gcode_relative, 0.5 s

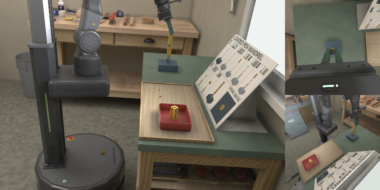R 508 23 1055, 39 -7 -92, -16 -99 0, 15. Camera 110 -1314 1346, 17 88 -44, 98 -16 6

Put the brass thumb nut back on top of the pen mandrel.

G91 G1 X-2.7 Y0.7 Z7.4 A0.0 B0.0 C0.0 S33.7
